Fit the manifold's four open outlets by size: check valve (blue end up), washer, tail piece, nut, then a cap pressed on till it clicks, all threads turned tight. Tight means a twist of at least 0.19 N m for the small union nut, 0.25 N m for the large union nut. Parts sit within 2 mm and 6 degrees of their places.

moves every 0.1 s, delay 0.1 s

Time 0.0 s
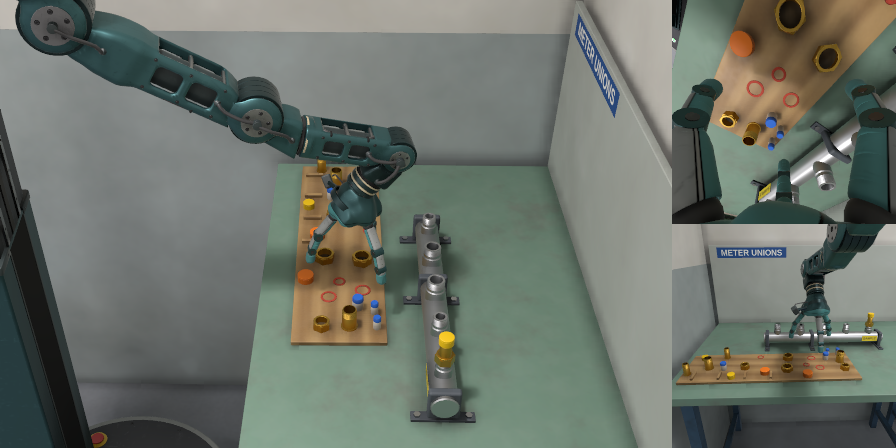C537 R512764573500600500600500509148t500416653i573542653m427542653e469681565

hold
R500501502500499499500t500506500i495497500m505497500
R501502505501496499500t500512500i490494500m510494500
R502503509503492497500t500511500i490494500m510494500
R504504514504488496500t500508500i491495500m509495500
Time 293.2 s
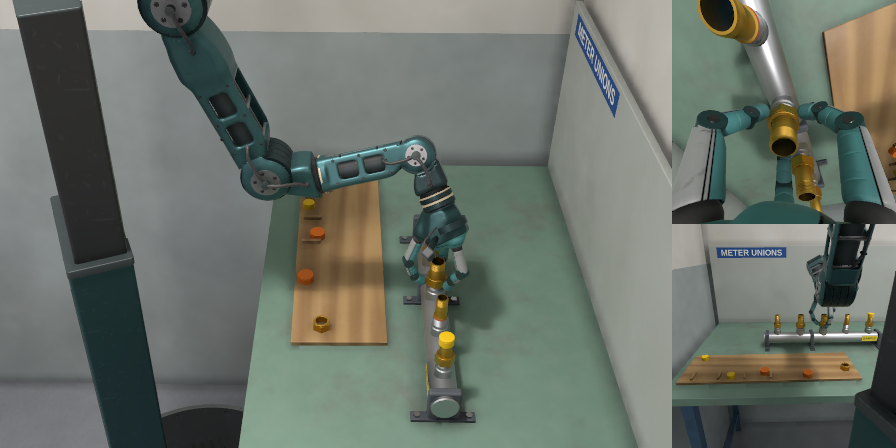C537 R550762555499600500435499576039t500471651i524514652m476514651e473713569

R501500500500467499500t500500501i498499500m502499500
R500500500500496499500t500504499i492496498m507496498
R499500500500528500500t500508497i487493495m512493495
R500500501500550500500t500503501i502501501m498501501
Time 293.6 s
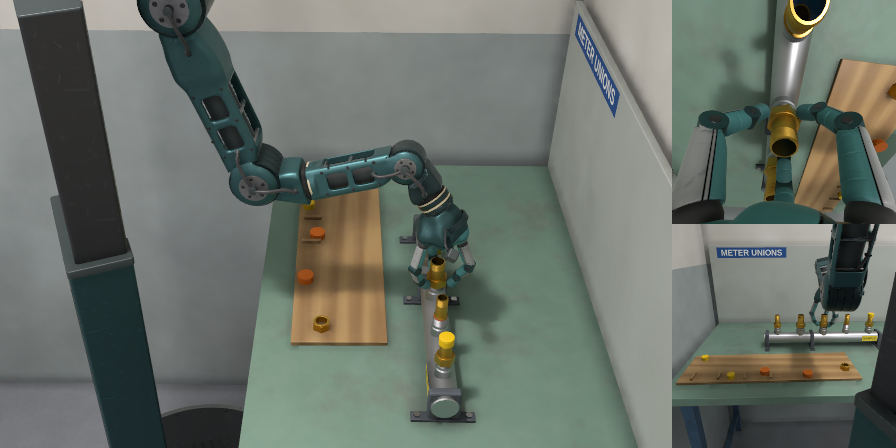C537 R550762554500600500408500540037t500472652i523513652m477514651e469714567

R501500501500558500500t500500501i499500500m500500501
R501500501500559500500t500503499i494497498m506497498
R500500500500559501500t500507497i488493495m511493496
R500500500499537501500t500504499i494497498m505497498
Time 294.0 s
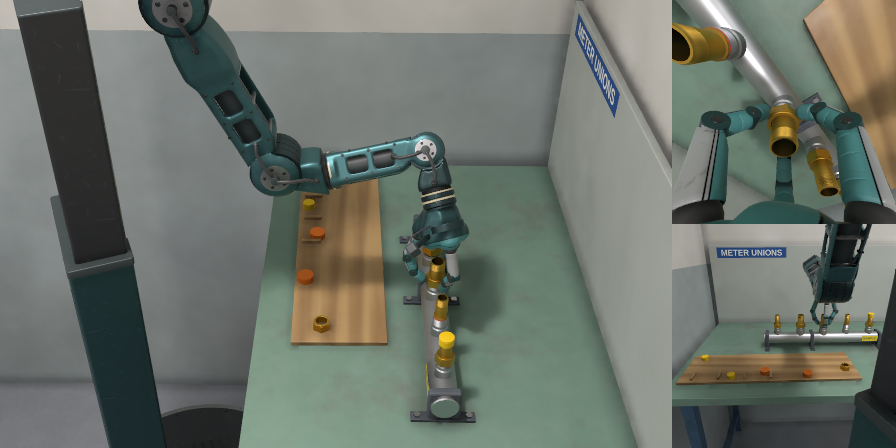C537 R550762555500600501471500596035t500473652i522513652m478513651e477711570

R500499500499498500500t500499501i501501501m498501501
R500499500500465500500t500498501i502501501
R499500499500449500500t500497500i502501500m497502500
R499500499500443500500t500497500i503502500m496502500
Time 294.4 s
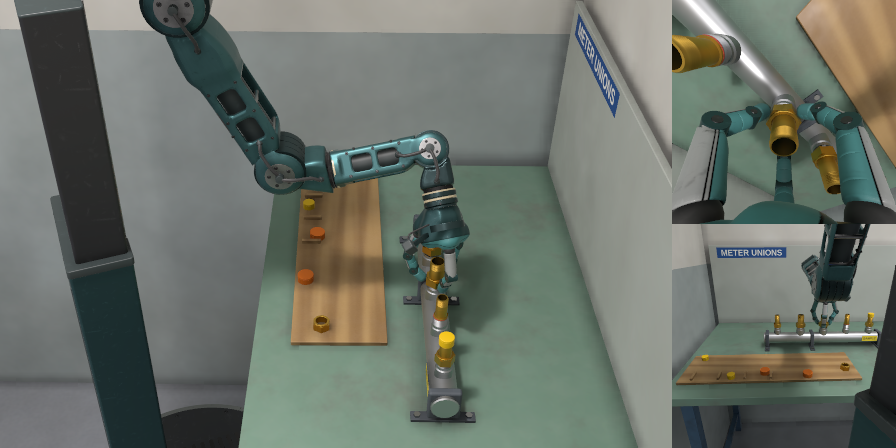C537 R550762555500600500461500592038t500472653i523513653m477514652e479710570

R500500499500442500500t500496500i504502500m496503500
R501500500500451500500t500505500i496498500m503498501
R500500500500468499500t500505500i495497500m503498501
R500500500500483499500t500505500m504498500
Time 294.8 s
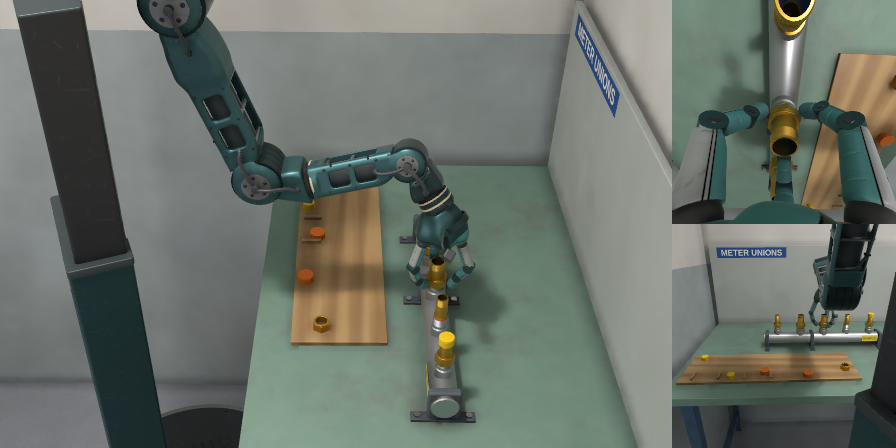C537 R550762555500600500409500542040t500472653i524514653m475515653e469714567

Rt500505500i500500499m505497500
Rt500501500m505497500
Rt500502499i497498499m502499499
Rt500505498i491495498m506497497
Rt500508496i488493496m509495495
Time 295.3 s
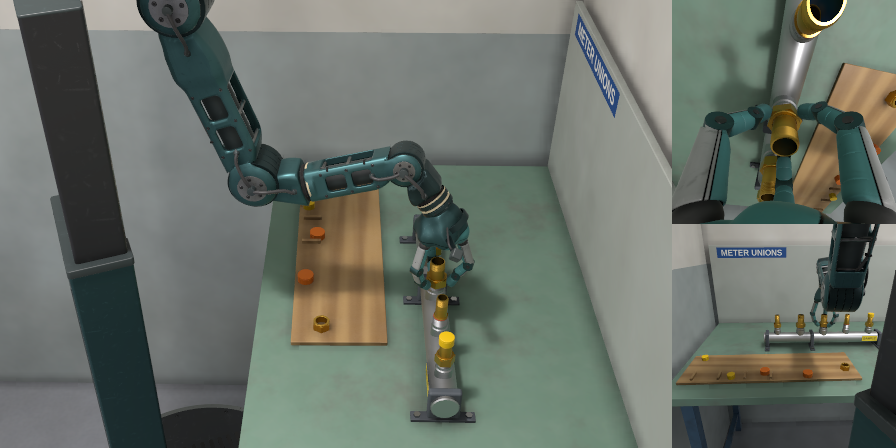C537 R550762555500600500406500533035t500475653i523513652m478513653e468714567

Rt500508497i490494496
R500501500
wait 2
R499501500500523501500
R499501500500546501500
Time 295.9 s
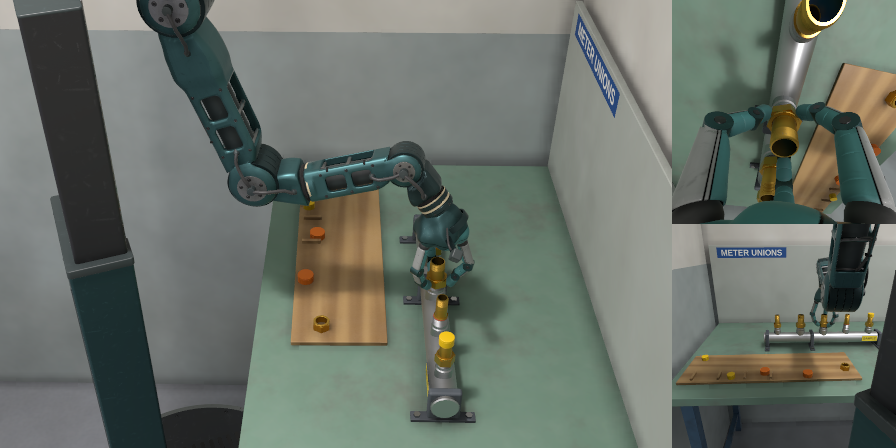C537 R550762555500600500406500533033t500475652i522513652m479512652e468714567

R499501500500558500500
R499500500500559500500t500509497i489493496m510494496
R500500500499559500500t500510496i488493495m511493495
R500500500499552500500t500508497i491494496m509495496
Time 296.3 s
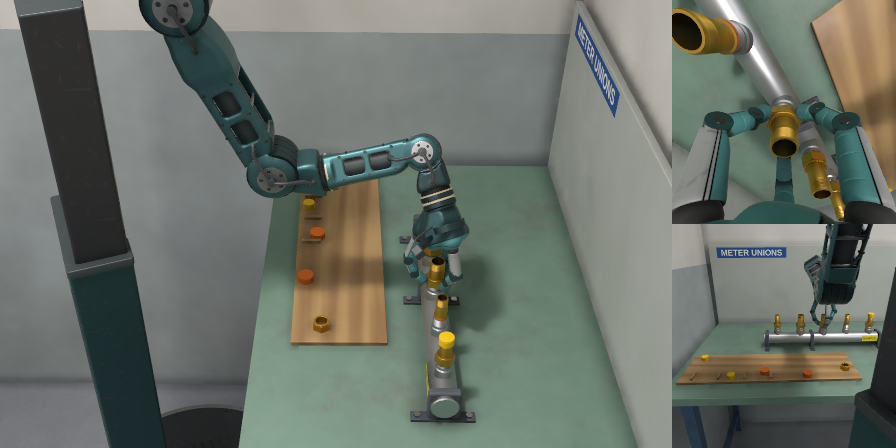C537 R550762554500600501461500592033t500475652i521512652m478512652e475712569

R500500500500518500500t500503499i497498499m503498499
R500500500500480500500t500499500i501500500m499500500
R499500500500455500500t500498500i501501500m499501500
R499500500500445500500t500498500i501501500m498501500
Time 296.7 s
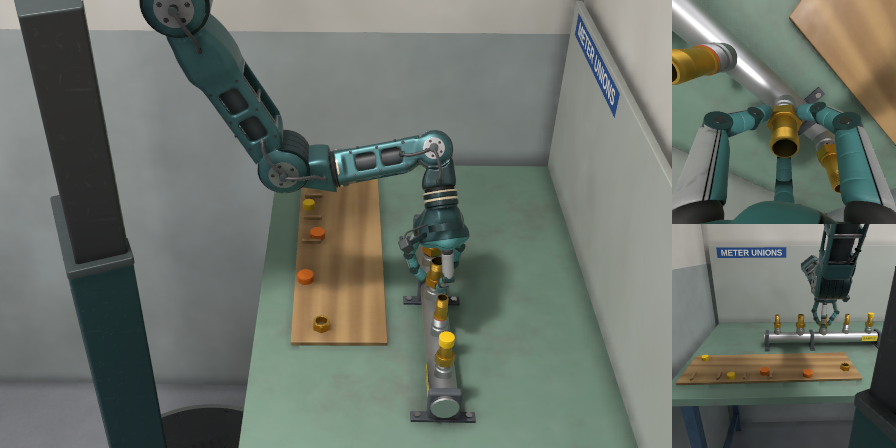C537 R550762554500600500479500598034t500475652i522513653m478513652e480710570

R500500500500441500500t500498500i502501500m498501500
R501500500500444500500t500501500i497499500m501500500
R501499500501459499500t500501500i495497500m501500500
R501499500501479499500i499500500
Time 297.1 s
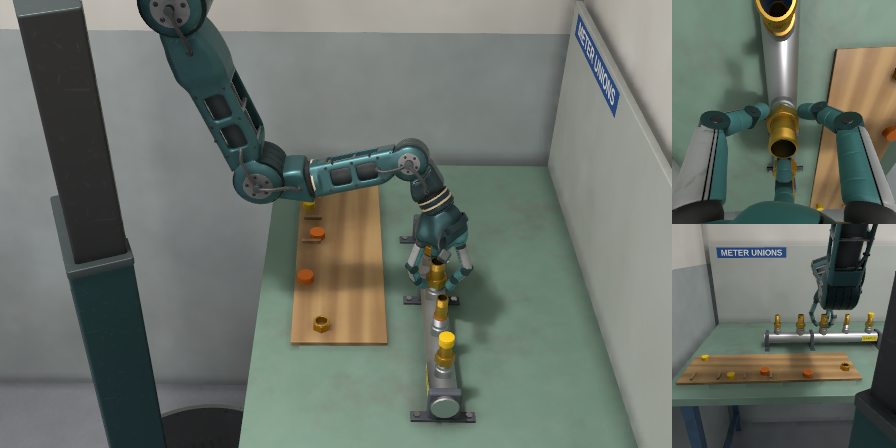C537 R549763554499600499412499547039t500471653i523513653m475514653e470714568

R500500500500512499500t500505498i495497497m506497497
R500501501500541500500t500509497i490494495m511494496
R501500501500556500500t500511496i488493494m514492494
R501500500499558500500i490494496m511494496
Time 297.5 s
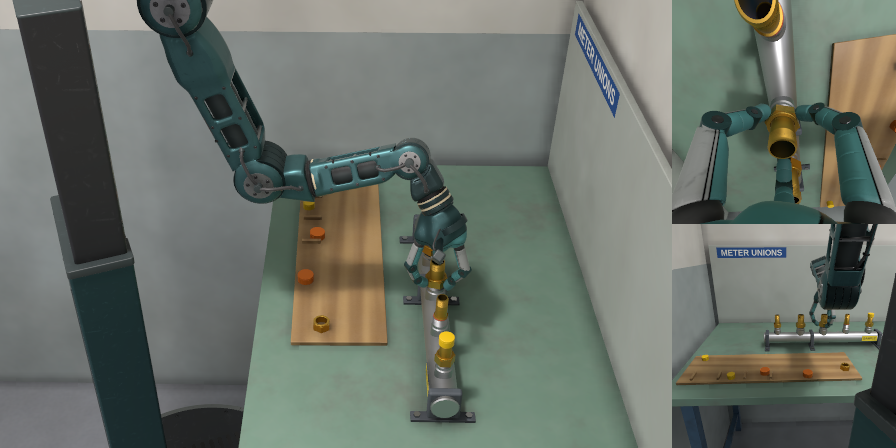C537 R549763555499600501427499568033t500474652i520512651m478513651e470714568

R501499500499559500500
R501499499499552500500t500506498i493496497m507496497
R501499499500518500500t500502499i498499499m502498499
R500499499500480500500t500499500i501500500m499500500
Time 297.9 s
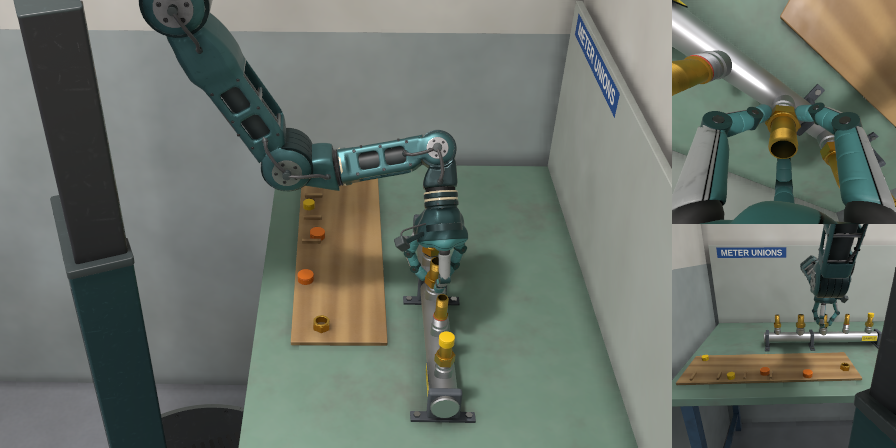C537 R550763555500600500493500600033t500475652i521512652m478513651e482709570

R500499500500455500500t500498500
R499500500500445500500t500498500i501500500m498501500
R499500499500442500500t500498500i501501500m498501500
R500500499500444499500t500501500i499500500m501500500
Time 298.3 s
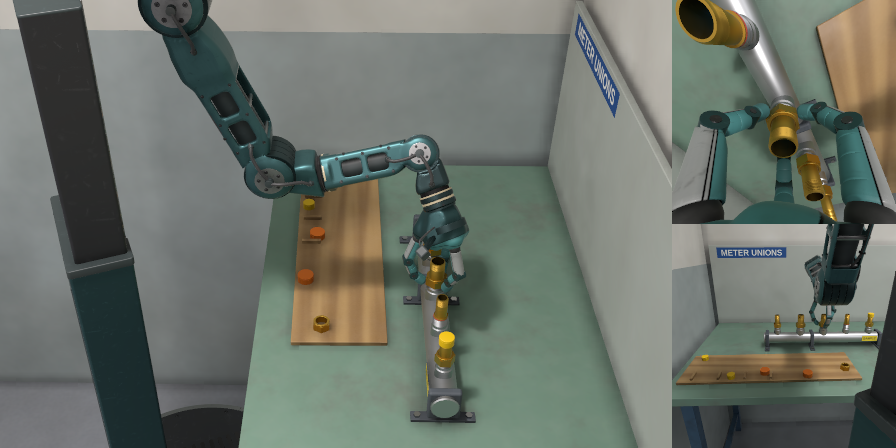C537 R550762555499600500443499583038t500472652i523513652m476514652e475712569

R501500499500458499500t500506499i494497498m507496498
R501500500500479499500t500510497i488493496m512493496
R500501500500513500500t500509497i487493495m512493496
R499501500500541500500t500506498i490494496m509495497
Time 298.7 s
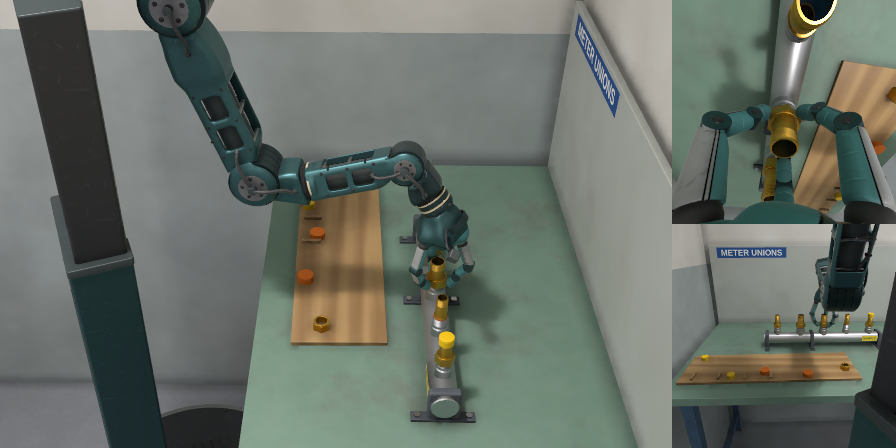C537 R550762554500600500408500539034t500474652i522513652m478513652e468714567

R500500500500556500500t500504498i492496497m507496497
R500500500500559500500t500505498i492496497m508496497
R500500500500559500500t500506498i490495496m509495496
R500500500500552500500t500505498i492496497m507496497
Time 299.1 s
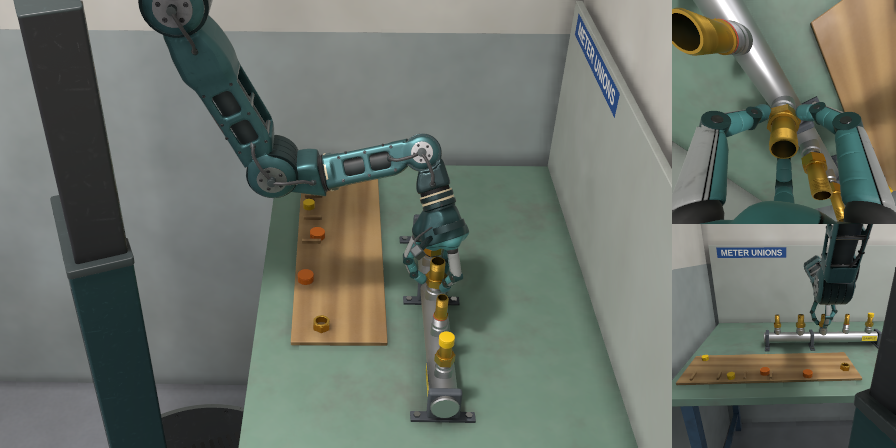C537 R550763555500600500461500592034t500474652i522512652m478513652e475712569

R500500500499518500500t500502499i497499499m502499499
R500500500500480501500t500499500i501500500m499500500
R500500500500454501500t500498500i501501500m499501500
R500500500500445500500t500497500i502501500m498501500
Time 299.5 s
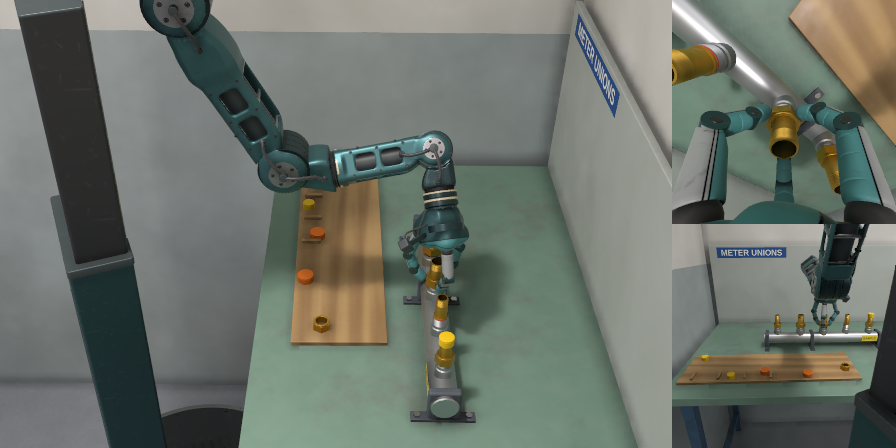C537 R550763555500600500479500598035t500474652i522513652m477513652e480710570

R499500499500442499500t500497500i502501500m497501500
R500499499501444499500t500501501i498499501m501499501
R501499499500459499500t500500501i499499500m501499500
R501500500500480499500t500504499i494496498m506496498
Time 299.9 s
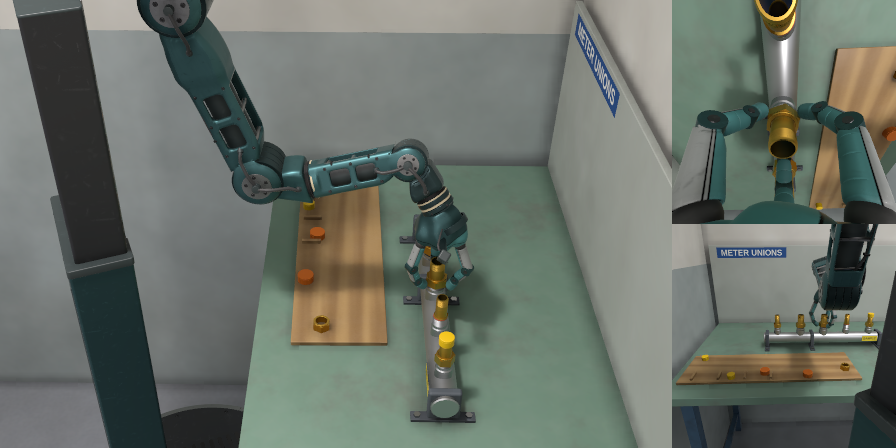C537 R550762554500600500411499546039t500471652i523514653m476514652e470714568

R499501500500513500500t500509497i489493495m511494496
R499501500500541500500t500510496i487493494m512493495
R500500501500555500500t500506498i491495496m509495496
R501500500500558500500t500506498i491495496m510494496
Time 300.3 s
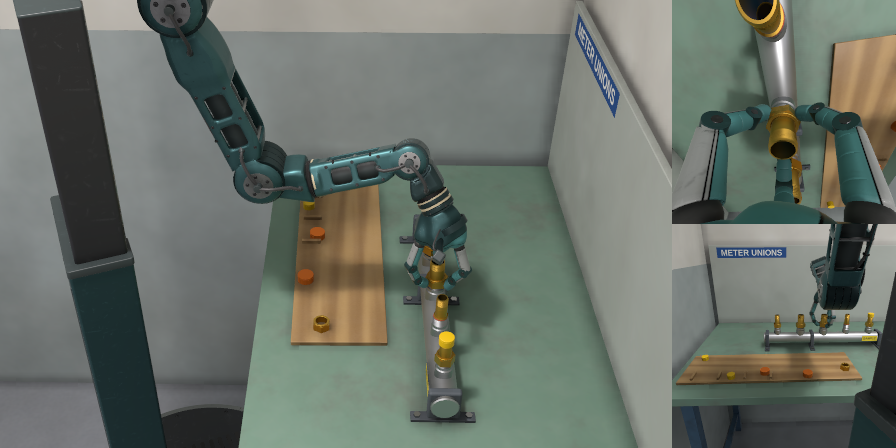C537 R549763554500600500420500561033t500474651i521512651m478513651e470714568

R501500500500559500500t500507498i490494496m511494496
R501499500499553500500t500505498i492495497m508495497
R501499500499519501500t500502499i497498499m503498499
R500500500500480501500t500499500i501500500m499500500
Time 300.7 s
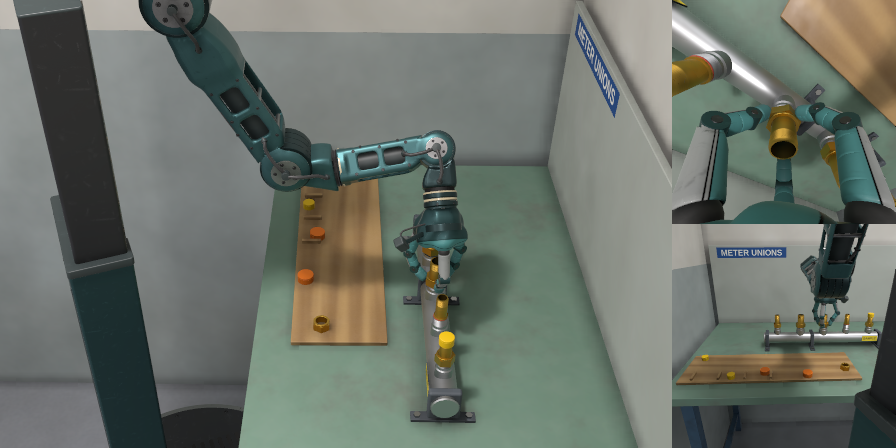C537 R550763555500600500494500600034t500474651i521512652m478513652e481709570

R500500499501454500500t500498500m499501500
R499500499500444500500t500498500i501501500m498501500
R499499499500442499500t500497500i502501500m498501500
R500500500500445499500t500501501i501500500
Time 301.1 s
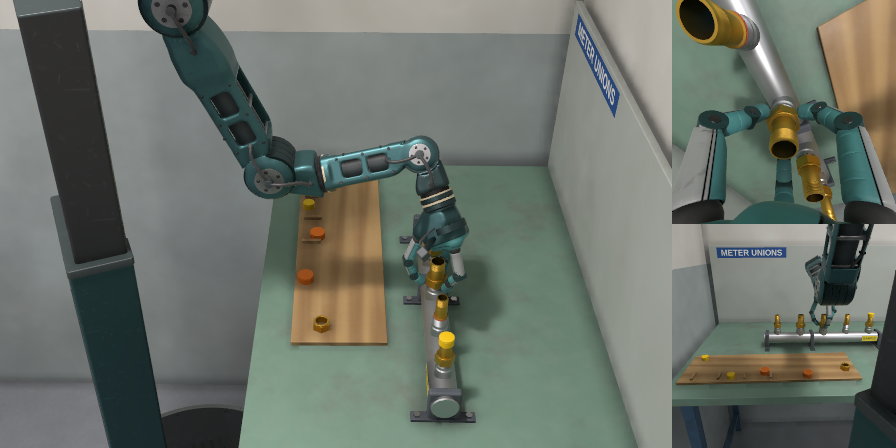C537 R550763555499600500435500576039t500472651i523513652m476514652e474712569

R501500500500459499500t500500501i498499500m502499500
R501500500500475499500t500505499i493496498m507496498
R500500500500489500500t500508497i488493495m512493496
Rt500509497i487493495m511493496
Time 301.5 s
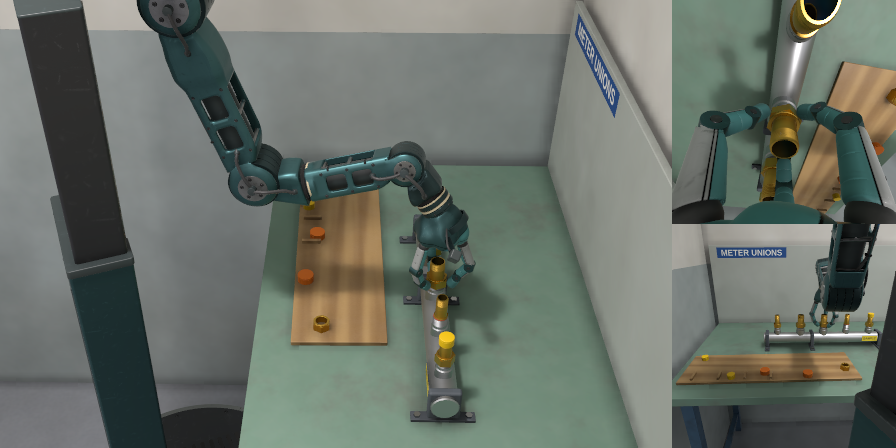C537 R550763554500600500406500534035t500473652i522513652m478513651e468714567

Rt500504499i493496497m506496498
hold
Ri493496497
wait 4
R501500500500523500500
R500500500500546500500
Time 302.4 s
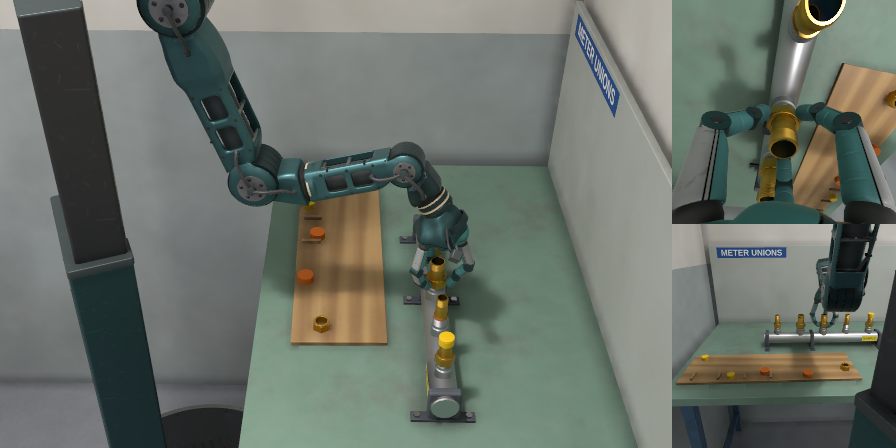C537 R550763554500600500406500533034t500474652i521512652m478513652e468714567

R501500500500558500500
R501500500500559500500t500505498i492495497m508496497
R501499500500559500500t500506498i490494496m509495496
R501499500499552500500t500505498i492495497m507496497
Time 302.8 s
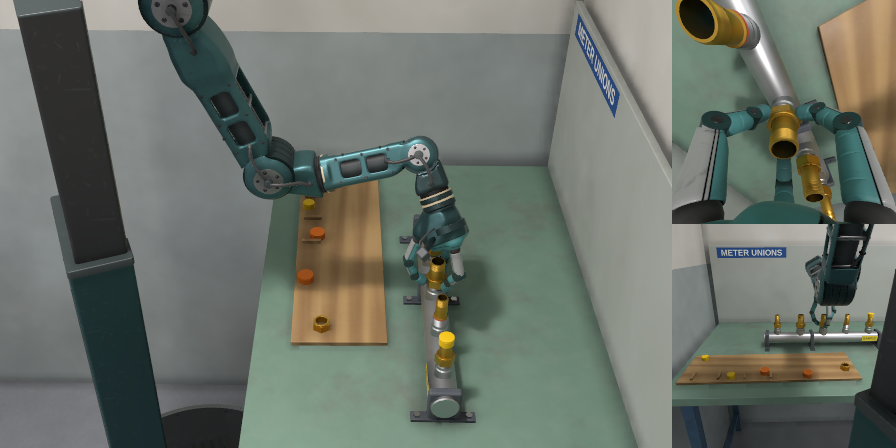C537 R550763555500600501452499588034t500474652i521512652m478513652e475712569

R501499500499518501500t500501499i497498499m502499499
R500499500500480501500t500499500i501500500m499500500
R500500500501455500500t500498500m498501500
R499500500501445500500t500498500i501501499
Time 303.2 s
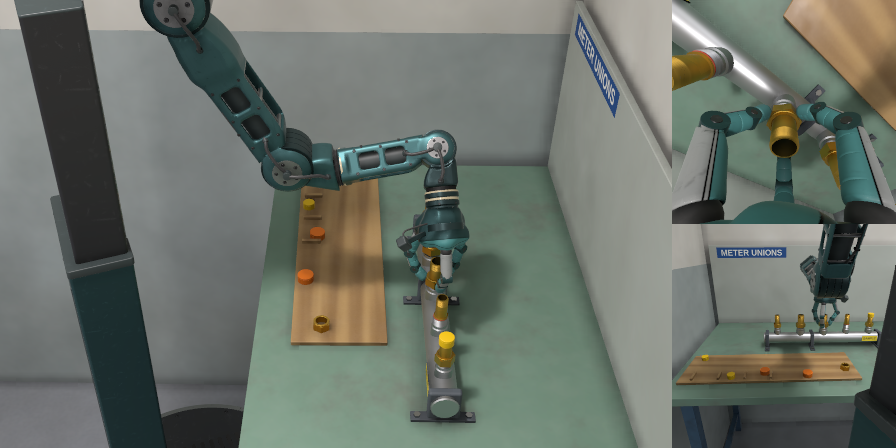C537 R550763555500600500486500599034t500474651i522513652m479512652e480709570

R499500499500442500500t500497500i502501499m497502500
R500500499500444499500i499500500m499500500
R500500499500459499500t500504500i494497499m505497499
R500500500500480499500t500508499i489494497m511494497
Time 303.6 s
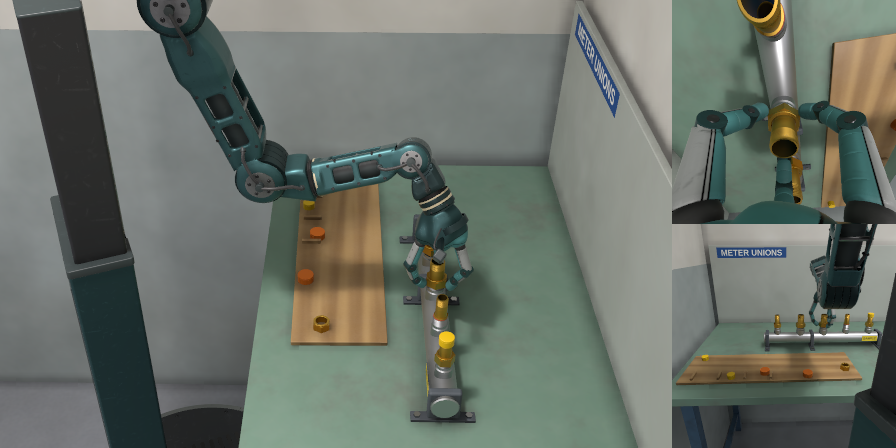C537 R550763555499600500415499553041t500470652i525514652m475514652e470714568

R500501500500512500500t500509497i488493495m512493495
R500501500500541500500
R500501500500556500500t500503499i493496498m506496498
R500500500500559500500i493496497
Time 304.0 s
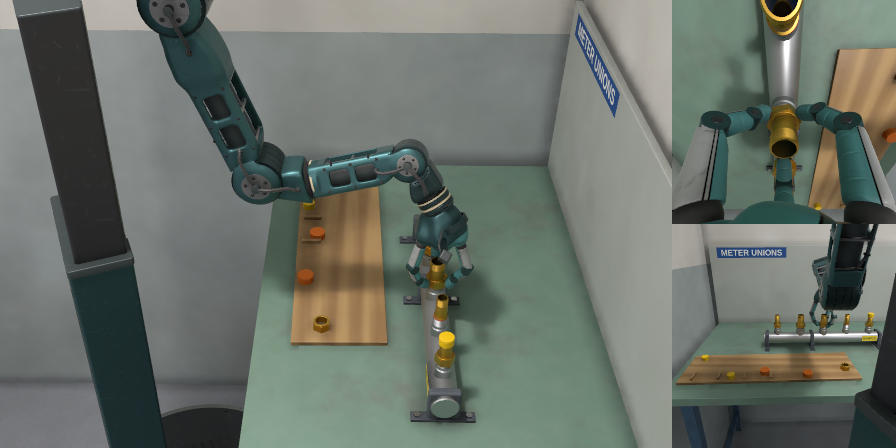C537 R550763555500600500420500560033t500474651i522512651m479512651e470714568

R500500500500559501500t500504499i491495497m508495497
R501500500499552501500i493496497m507496497
R501500500499518500500t500501499i498499499m502499499
R500500500500480500500t500499500i501500500m499500500
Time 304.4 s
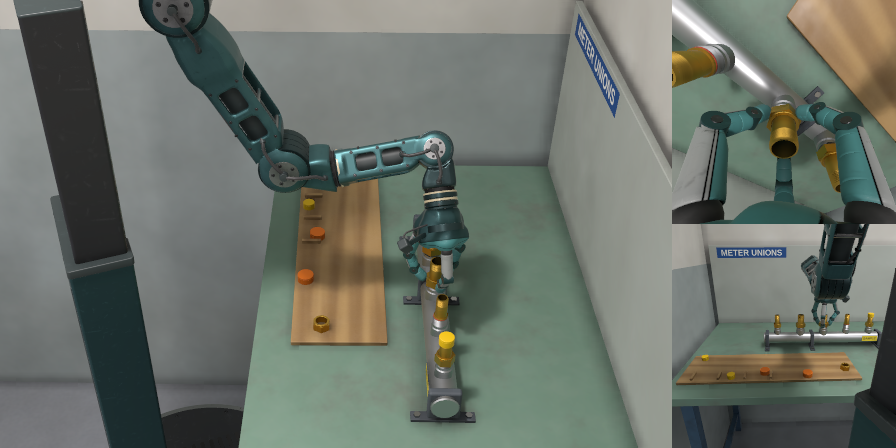C537 R550763555500600500489500599034t500474651i522512652m478513651e482709570

R500500500501454500500t500498500i501500500m498501500
R499500500500445500500t500498500i502501500m498501500
R499500499500442499500t500497500i502501500m497501500
R500500499500444499500t500499501i500500501m500500501
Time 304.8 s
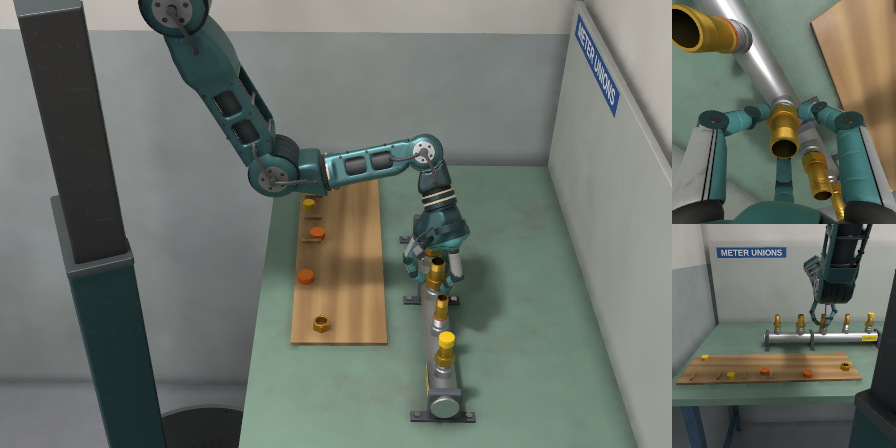C537 R550763555499600500443499582038t500472651i524514652m477514652e475712569

R501500499500459499500t500504500i494497499m506497499
R501500500500480499500t500508498i489494496m510494496
R500500500500513500500t500509497i488493495m512493495
R500500500500541500500t500505498i491495496m508495497
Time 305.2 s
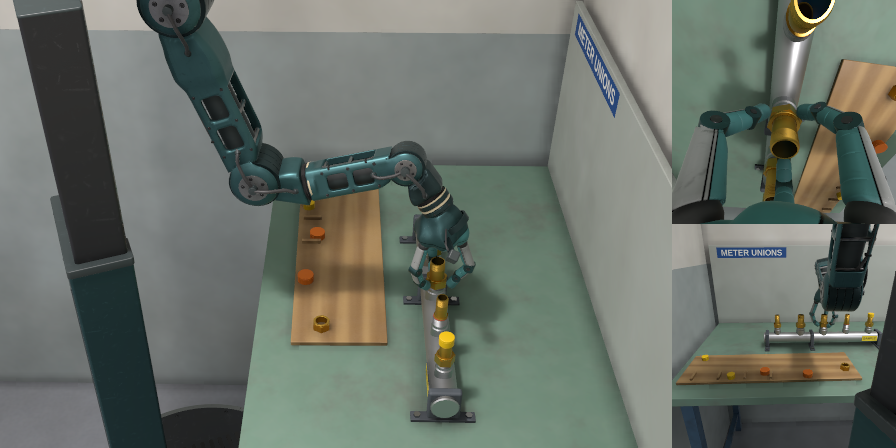C537 R550763555500600500407500538035t500474651i522513652m478513651e468714567

R500500500500555500500t500503499i494496497m506497498
R500499500500558500500i493496497m506496498
R500500500500559500500t500504499i492495497m508495497
R501499500499553500500i493496497m507496497
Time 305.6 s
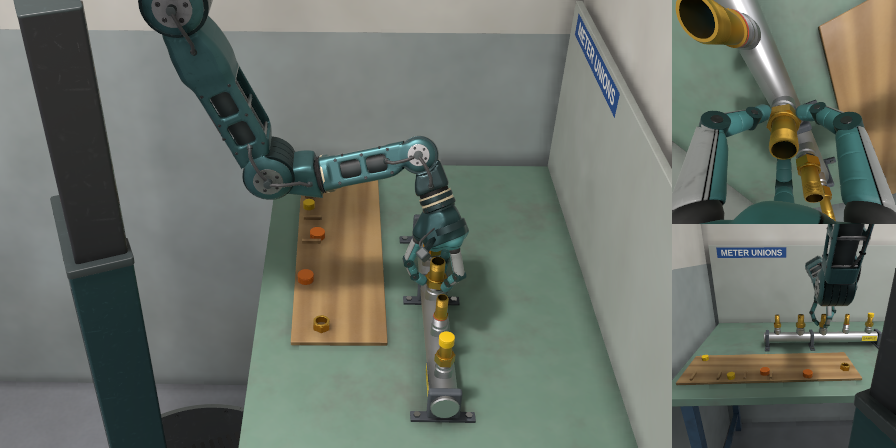C537 R550763555500600501451499587034t500474651i522512651m478513651e475712569

R501499500499518500500t500501499i498499499m502499499
R500499500500480501500t500499500i501500500m499500500
R499499500501454500500t500498500i501500500m498501500
R499500500501445500500t500498500i501501500m498501500
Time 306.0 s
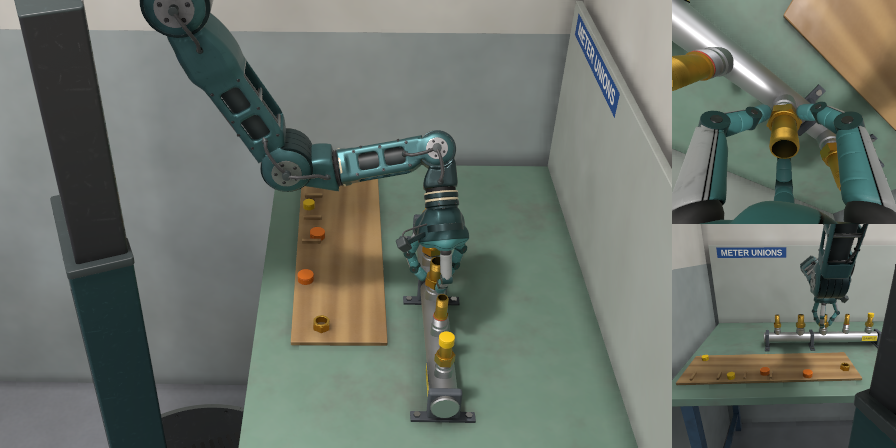C537 R550763555500600500479500598035t500474651i523513652m478513651e480709570

R499500499500442500500t500497500i502501500m497501500
R500500500500445499500t500498501i501501501m498501501
R501500500500459499500t500503500i496498499m504498499
R501500499500480499500t500507498i490494496m509495497
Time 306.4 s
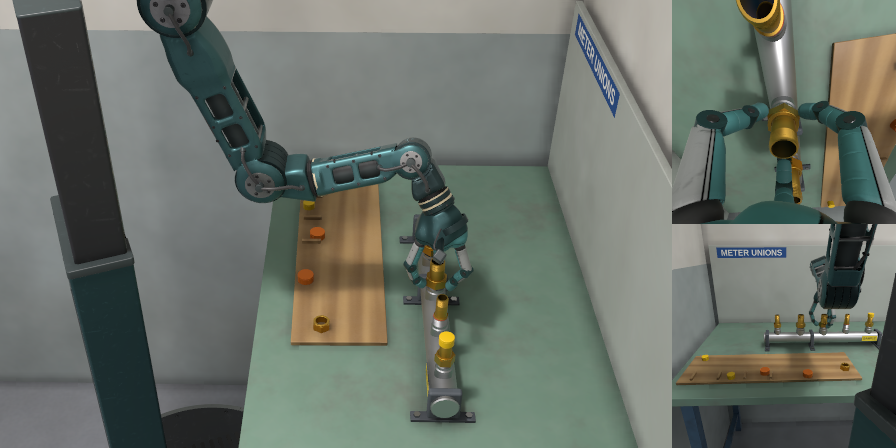C537 R550763555499600500421499561041t500470652i525514652m475514652e470714568

R500501499500512500500t500509497i487493495m512493495
R499501500500541500500
R500500500499556500500i490494496
R501500500499559500500
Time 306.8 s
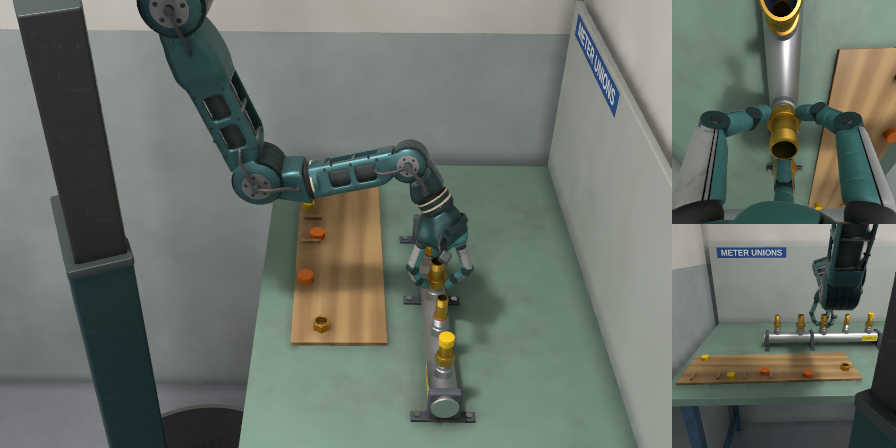C537 R550763555500600501420499560033t500474651i521512651m478512651e470714568

R501500500500559500500
R501500500500552500500t500504499i493496498m507496498
R501500500500518500500t500501499i498499499m502499499
R500500500500480500500t500499500i501500500m499500500
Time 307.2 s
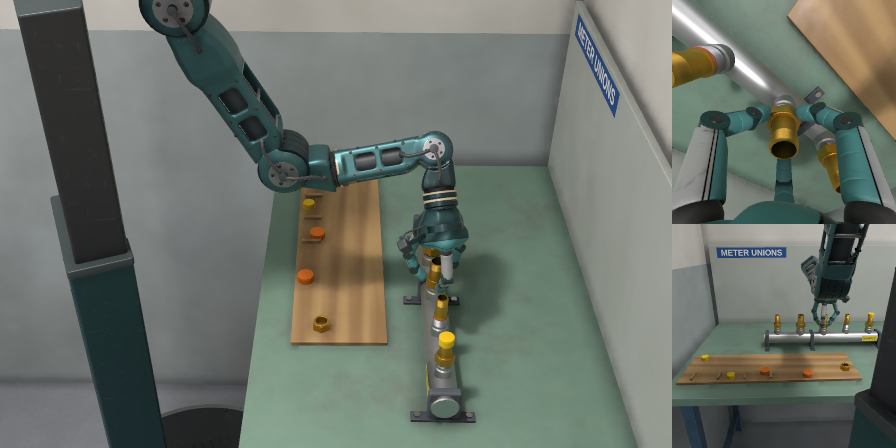C537 R550763555500600500489500599034t500474651i522512651m478512651e482709570

R500500500500454500500m499501500
R499500500500445500500t500498500i501501500m498501500
R499499500500442500500t500497500i502501500m497501500
R500500500500444500500t500499501i499500500m500500501
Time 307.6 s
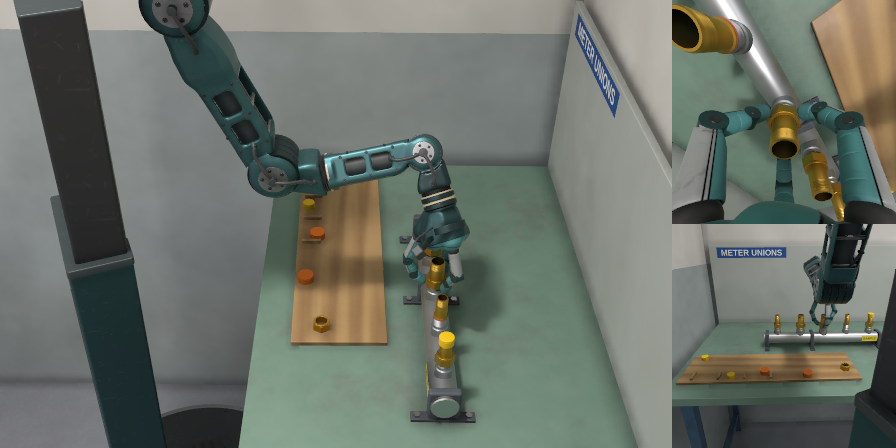C537 R550763555499600500443499582038t500472651i523514652m477513651e474712569

R501500499500459499500t500504500i494496498m505497499
R501500499500476499500t500508498i488493496m510494497
R500500500500489499500t500508497i488493495m511494495
Rt500506498m510494496
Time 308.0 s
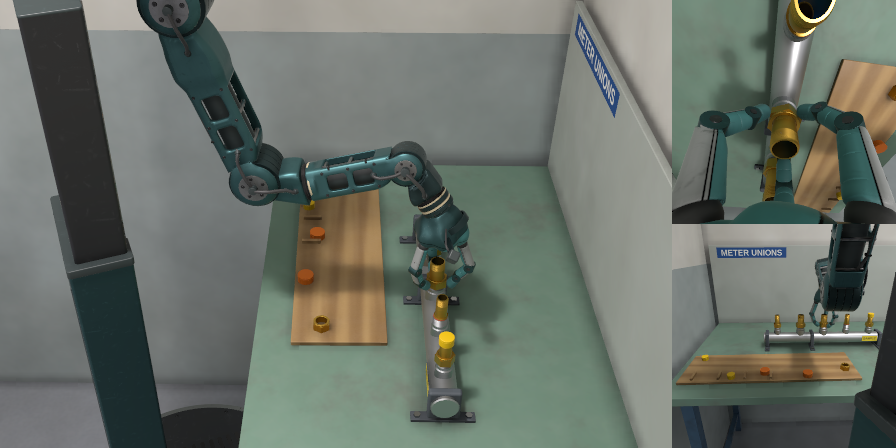C537 R550763555500600500407500536035t500474651i522513652m478513651e468714567

hold
Rm509495497
R501500500500504500500
R500500500500523501500
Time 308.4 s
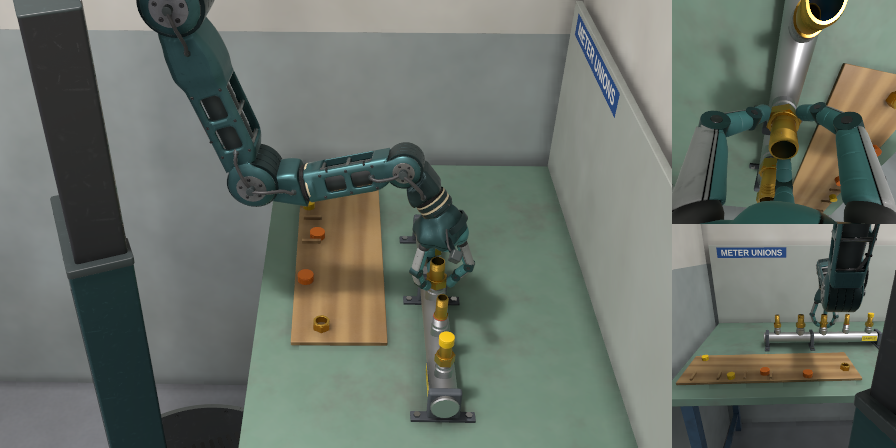C537 R550763555500600500406500533033t500474651i522513651m479512651e468715567

R500500500500544501500
R501500500500556500500
R501500500500559500500t500505499i492495497m507496497
R500500500500559500500t500506498i490494496m509495496
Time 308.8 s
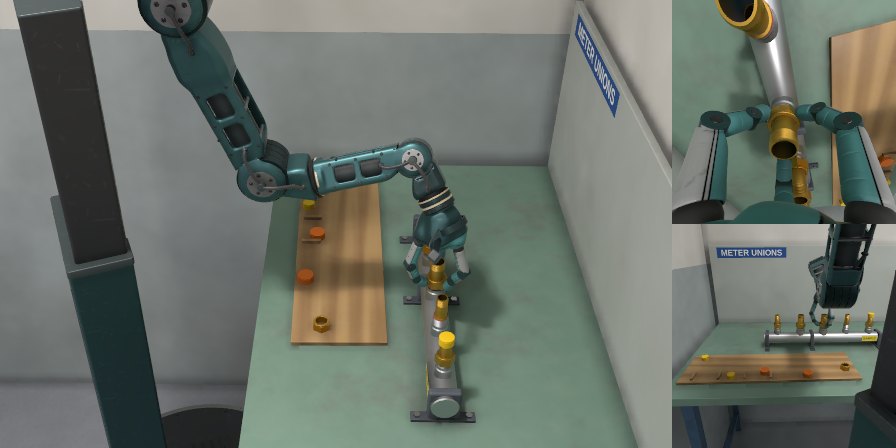C537 R550763555500600500434499575034t500474651i522512651m479512651e473713569

R500500500499552500500t500504498i492496497m507496497
R501500500499519501500t500501499i497498499m502499499
R500500500500480501500t500499500i501500500m499500500
R500500500501454500500t500499500
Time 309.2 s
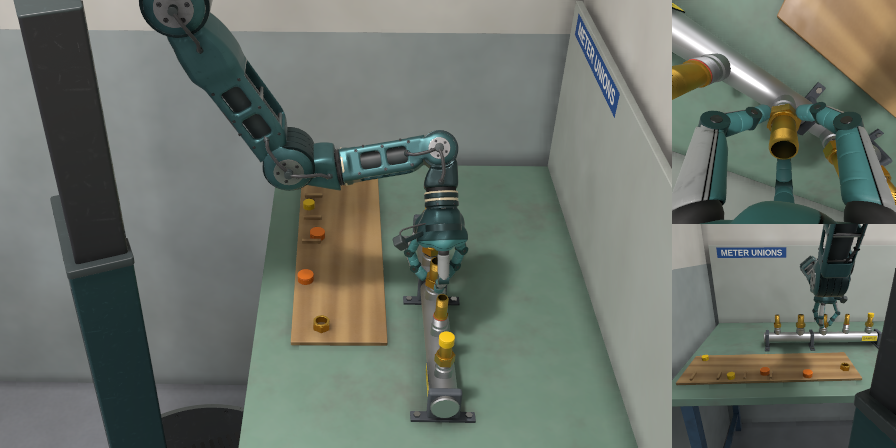C537 R550763555500600500491500600034t500474651i522513652m479512651e482708570

R499500499501445500500t500498500i501501499m498501500
R499500499500442500500t500497500i502501500m497502500
R500500500500444499500t500499501i499500500m500500501
R501500500500459499500t500504500i494496499m507496499
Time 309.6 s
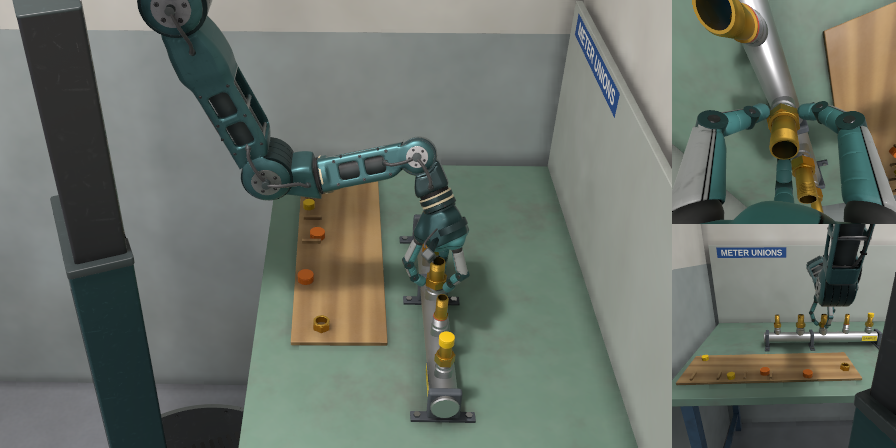C537 R550763555499600500427499569040t500471651i524514651m475514652e472713568

R501499499500480499500t500508498i489493496m511493496
R500499500500512500500t500508497i488493495m512493495
R500500500500541500500
R500500500500556500500t500504499i492495497m508495497
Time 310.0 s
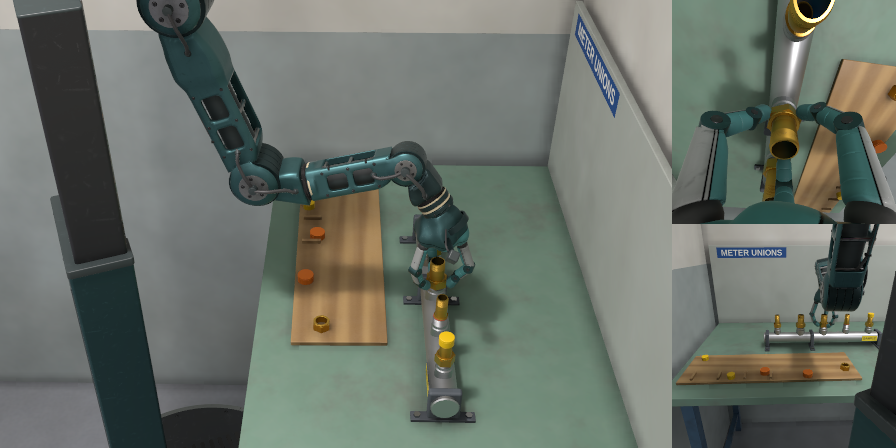C537 R550763555499600500411499545034t500474651i522513651m478513652e469714567

R500499500500559500500t500503499i493496497m507496497
R500499500499559500500t500504499i492495497m508495497
R501499500499552500500i493496497m507496497
R500499500499518500500t500501499i498499499m502499499
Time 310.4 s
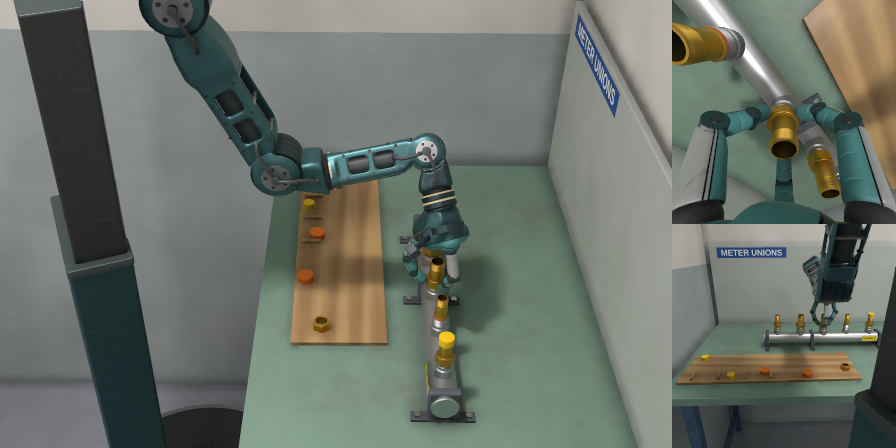C537 R550763555500600501461499592034t500474651i522513651m478512652e479710570

R500499500500480500500t500499500i501500500m499500500
R500499500501454500500t500498500m499501500
R499500499501445500500t500498500i501501500m498501500
R499500499500442500500t500497500i502501500m497502500
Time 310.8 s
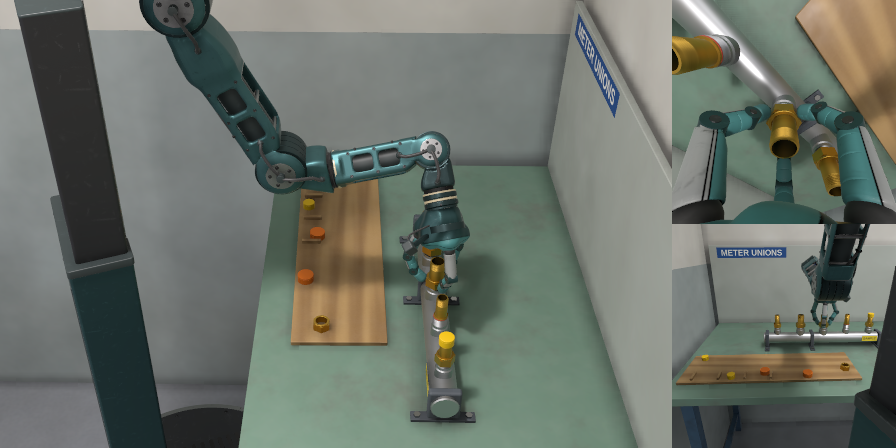C537 R550763555499600500461499592036t500473651i523513652m478513652e478711570

R500500500500444499500t500500501i501501501m499501501
R501500500500458499500t500500501i499499500m502499500
R501500499500480499500t500504499i493496498m507496498
R500501500500513500500t500508497i488493495m512493495
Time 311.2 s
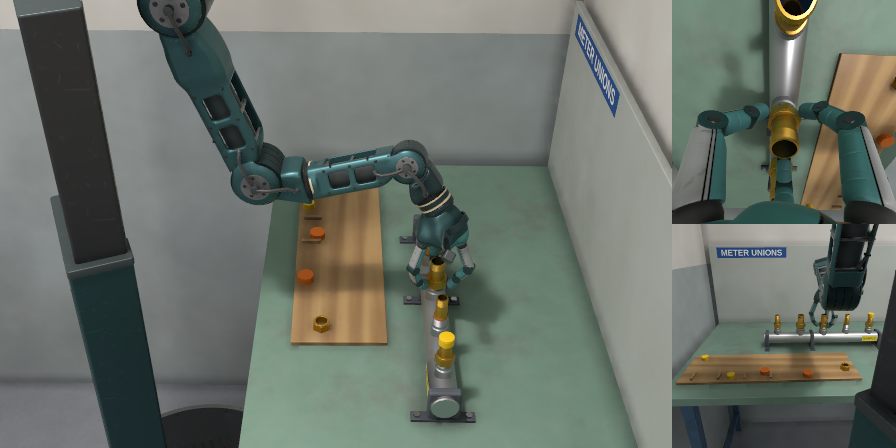C537 R550763555499600500411499546041t500471652i525514652m475514652e469714567

R499501500500541500500t500509497i488493495m512493495
R500500501500555500500t500506498
R500500500500559500500
R500500500499559500500
